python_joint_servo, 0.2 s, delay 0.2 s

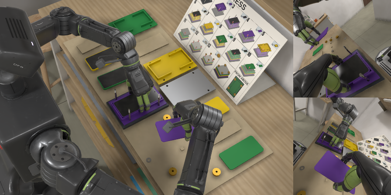R joints 76 63 -67 107 107 -71 -34, 434 -210 126, -1 0 -100, 25 97 0, 71, tips 15 3 124, 23 89 125, 6 89 125, -10 43 56, -22 42 51. L joints 63 33 -68 110 83 -68 -21, 391 6 39, 0 0 -100, 0 100 0, 70, tips 15 -5 125, 24 -90 125, 7 -90 125, -10 -42 56, -22 -42 51. Torso joints 335. Base. Camera 3 -709 1191, 30 50 -81, 85 -52 0
right.servo_j([1.323, 1.103, -1.162, 1.875, 1.874, -1.237, -0.593])
right.gripper.move(0.071)
right.move_thumb(0.015, 0.003, 0.124)
right.move_index(0.023, 0.089, 0.125)
right.move_middle(0.006, 0.089, 0.125)
right.move_ring(-0.010, 0.043, 0.056)
right.move_little(-0.022, 0.042, 0.051)
left.servo_j([1.103, 0.572, -1.192, 1.914, 1.453, -1.187, -0.362])
left.gripper.move(0.070)
left.move_thumb(0.015, -0.005, 0.125)
left.move_index(0.024, -0.090, 0.125)
left.move_middle(0.007, -0.090, 0.125)
left.move_ring(-0.010, -0.042, 0.056)
left.move_little(-0.022, -0.042, 0.051)
torso.move(0.335)
base.move(0.000, 0.000, 0.000)

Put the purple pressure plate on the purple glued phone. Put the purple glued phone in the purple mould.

right.gripper.move(0.055)
right.move_thumb(0.016, 0.025, 0.123)
right.move_index(0.023, 0.078, 0.125)
right.move_middle(0.006, 0.079, 0.124)
right.move_ring(-0.011, 0.043, 0.056)
right.move_little(-0.021, 0.041, 0.051)
left.servo_j([1.103, 0.569, -1.194, 1.912, 1.453, -1.189, -0.362])
left.gripper.move(0.068)
left.move_thumb(0.015, -0.004, 0.125)
left.move_middle(0.006, -0.091, 0.125)
left.move_ring(-0.011, -0.042, 0.056)
left.move_little(-0.021, -0.041, 0.051)
